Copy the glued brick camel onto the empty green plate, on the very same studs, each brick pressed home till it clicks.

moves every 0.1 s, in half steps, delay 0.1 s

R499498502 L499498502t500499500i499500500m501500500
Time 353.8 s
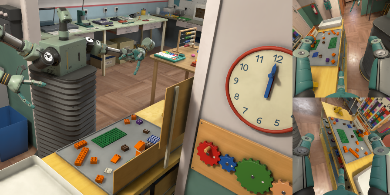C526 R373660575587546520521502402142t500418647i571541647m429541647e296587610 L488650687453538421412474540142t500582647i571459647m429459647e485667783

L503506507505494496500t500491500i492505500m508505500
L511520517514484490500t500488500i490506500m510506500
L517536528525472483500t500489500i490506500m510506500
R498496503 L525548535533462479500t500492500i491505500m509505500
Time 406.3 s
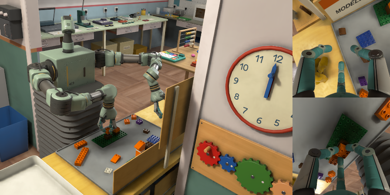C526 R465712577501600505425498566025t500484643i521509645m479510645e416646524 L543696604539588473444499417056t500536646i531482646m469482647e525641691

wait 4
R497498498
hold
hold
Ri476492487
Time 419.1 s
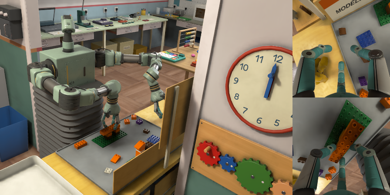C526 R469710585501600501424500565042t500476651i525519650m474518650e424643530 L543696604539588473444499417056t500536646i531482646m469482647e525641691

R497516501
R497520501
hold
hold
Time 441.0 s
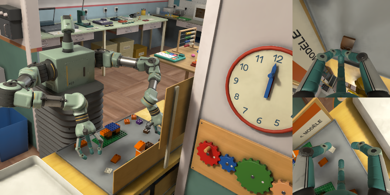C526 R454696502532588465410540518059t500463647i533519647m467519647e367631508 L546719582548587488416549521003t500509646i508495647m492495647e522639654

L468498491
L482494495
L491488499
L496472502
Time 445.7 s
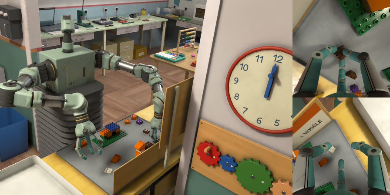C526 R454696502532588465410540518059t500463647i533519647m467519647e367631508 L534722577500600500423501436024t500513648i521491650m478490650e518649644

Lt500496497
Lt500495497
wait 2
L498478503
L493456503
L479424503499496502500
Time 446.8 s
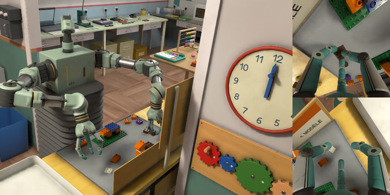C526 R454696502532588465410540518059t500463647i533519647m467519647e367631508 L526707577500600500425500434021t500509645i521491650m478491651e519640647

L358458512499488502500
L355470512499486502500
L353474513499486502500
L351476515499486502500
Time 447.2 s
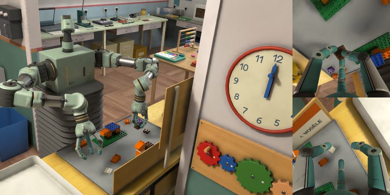C526 R454696502532588465410540518059t500463647i533519647m467519647e367631508 L499700579500600499431499427021t500509645i521492650m478491651e519637647

L353478513501488503500
L361482514501490503500
L375488511501492503500
L404496511499494502500
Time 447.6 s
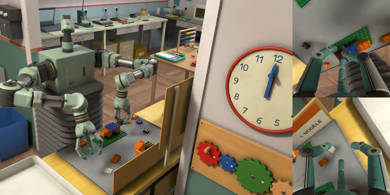C526 R454696502532588465410540518059t500463647i533519647m467519647e367631508 L478697580499600499435498424021t500509645i521492650m478491651e517637642

L432504508
L462510506
L483512503502500501500
L496512502
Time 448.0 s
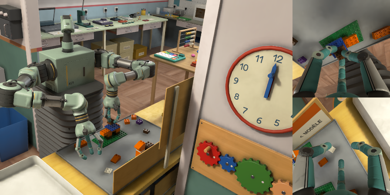C526 R454696502532588465410540518059t500463647i533519647m467519647e368631508 L467698581499600498437498422021t500509645i521492650m478491651e513639636

L501512503503500499500
hold
hold
hold
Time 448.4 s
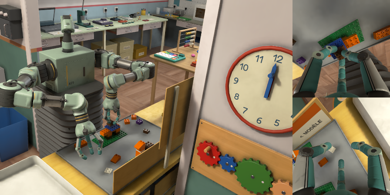C526 R454696502532588465410540518059t500463647i533519647m467519647e368631508 L467700581499600500437499422021t500509645i521492650m478491651e513640635

L499498502
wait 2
L501500503
L501504503500502500500
L501508503
L499510502
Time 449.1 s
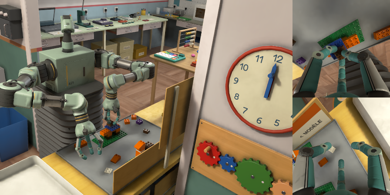C526 R454696502532588465410540518059t500463647i533519647m467519647e368631508 L467701581499600500437499423021t500509645i521492650m478491651e513640635

L499510502
L499510502501500498500
L499510502
L498512503
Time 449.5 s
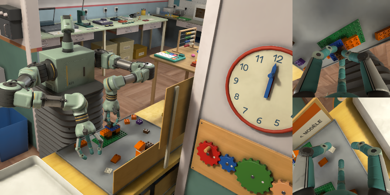C526 R454696502532588465410540518059t500463647i533519647m467519647e368631508 L467703581499600500436500423021t500509645i521492650m478491651e513641634

L498514503501500498500
L499516504
Lt500505504
Lt500508506
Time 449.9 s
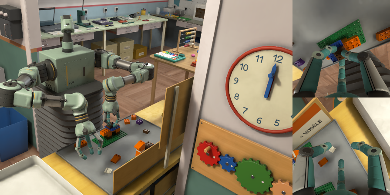C526 R454696502533588465410540518059t500463647i533519647m467519647e368631508 L467704581500600500436500423021t500509645i521491650m479490651e512642634

Lt500511507
Lt500510505
Lt500507502
Lt500504499
L499510504
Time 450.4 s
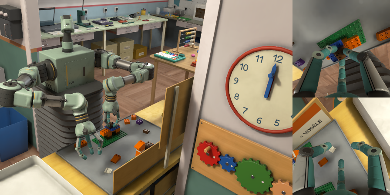C526 R454696502532588465410540518059t500463647i533519647m467519647e368631508 L467704581500600500436500423024t500514649i521492650m479491651e513642634

L499500504
L499488504499500502500t500494498e504506505
L499476504498500503500t500489496
L499474504495500504500t500494498
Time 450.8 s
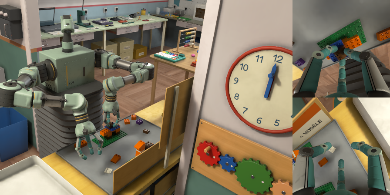C526 R454696502532588465410540518059t500463647i533519647m467519647e368631508 L467704581500600501436501423025t500516648i521492650m478491650e512642634

L501480506t500498500
L499494504t500500501
L499504504501500498500t500501501
L499510502
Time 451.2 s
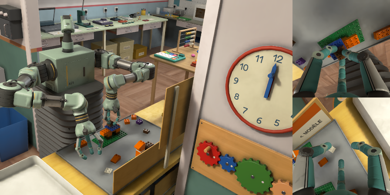C526 R454696502533588465410540518059t500463647i533519647m467519647e368631508 L467701581499600499436498423022t500511647i521492650m478491651e513641635

L499510502
L499512502503500499500
L499510504
L499512504501500498500
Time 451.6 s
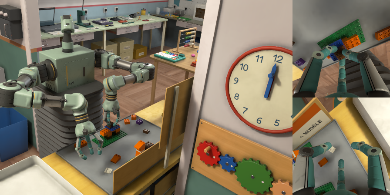C526 R454696502532588465410540518059t500463647i533519647m467519647e368631508 L467703581499600500436500423022t500511647i521492650m478491651e513643634

L501514503
L499514502
Lt500501500
Lt500501499
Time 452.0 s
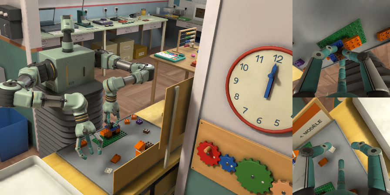C526 R454696502533588465410540518059t500463647i533519647m467519647e368631508 L467705581500600500436500423022t500511647i521492650m478491651e513643634

Lt500502499
Lt500502500
Lt500502501
Li489502497m510502497
L501502503t500499500i496501499m504501499
L501500503500500500500t500500499i501500500m499500500
L501498503t500502500i502499500m498499500
L501492503t500504500i503498500m497498500
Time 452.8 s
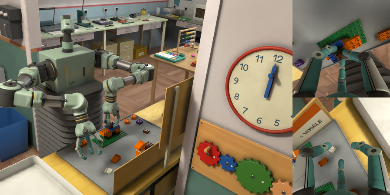C526 R454696502532588465410540518059t500463647i533519647m467519647e368631508 L467705581500600501436501423025t500513646i522492650m477491651e513643634

L501474503500498500500t500505500i504497499m497497499
L504454505500492500500t500512500i506494497m494494497
L523448513500468500500t500520501i509491497m491492497
L543456521498442499500m493493498
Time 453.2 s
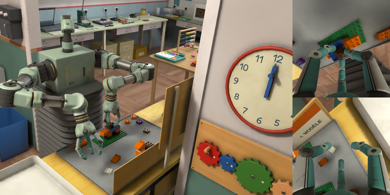C526 R454696502532588465410540518059t500463647i533519647m467519647e368631508 L467702581500600501437501422035t500519646i526489649m474488649e513641634

L563476527498416499500i504496499m496496499
L570494532498404499500m499499499
L568506531500398500500m501500499
L563512527500398500500
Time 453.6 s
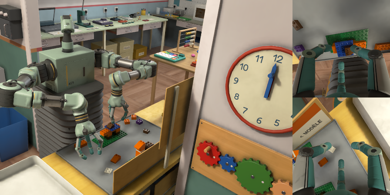C526 R454696502533588465410540518059t500463647i533519647m467519647e368631508 L477697585500600500480500402057t500536647i532482647m468482647e518641644

L557512526500396500500i499500500e518540545
L556514525500396500500e514542540
L553514525501396498500e512542539
L554514524501398498500
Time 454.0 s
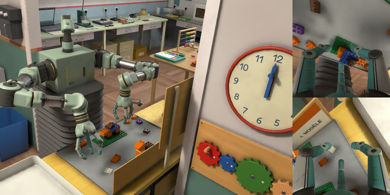C526 R454696502532588465410540518059t500463647i533519647m467519647e367631508 L487700589499600500539501408056t500536647i531482647m469482647e521647652

L551514524499398497500
L549514523498398499500
L549514523498396499500
L551514521500396500500
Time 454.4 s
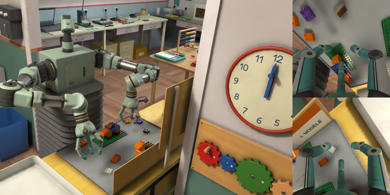C526 R454696502532588465410540518059t500463647i533519647m467519647e367631508 L495702592500600500580500439056t500536647i531482647m469482647e522652657

L552514523500396500500
L552516523500398500500
L553518525498398499500
L554520524501398498500e502524530
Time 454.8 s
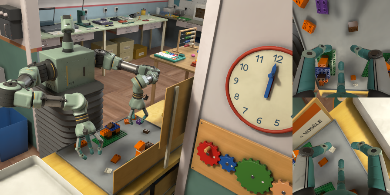C526 R454696502532588465410540518059t500463647i533519647m467519647e367631508 L505705596500600500600500503056t500536647i531482647m469482647e523658664

L556524525501396498500e502520530
L557528523500398500500e502516530
L556534525498402499500
L551540524498412499500e497528529
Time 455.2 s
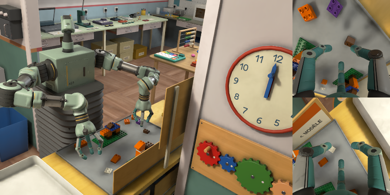C526 R454696502532588465410540518059t500463647i533519647m467519647e367631508 L514710600500600500581500558056t500536647i531482647m469482647e523662670

L538542518500430500500e497524519
L526538512500448500500e497518512
L511526505500470500500
L502512504
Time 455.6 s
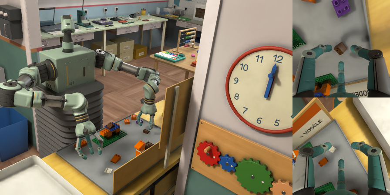C526 R455696502532588465410540518059t500463647i533519647m467519647e367631508 L521716603500600500554500584056t500536647i531482647m469482647e523665673

hold
hold
hold
L499510502
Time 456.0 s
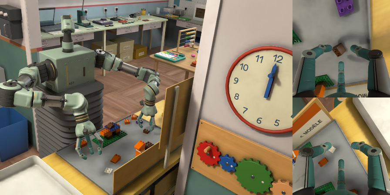C526 R454696502532588465410540518059t500463647i533519647m467519647e367631508 L521718603500600500549500587056t500536647i531482647m469482647e523666673

L496522502
L496528502500498500500
L497522501
L499512502
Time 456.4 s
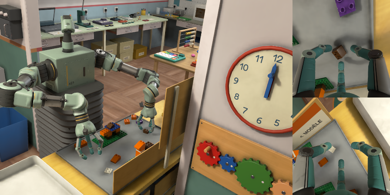C526 R455696502532588465410540518059t500463647i533519647m467519647e367631508 L521721603500600500548500587056t500536647i531482647m469482647e522668673

hold
hold
hold
Lt500490500i492505500m508505500
Lt500488502i492504502m508504502
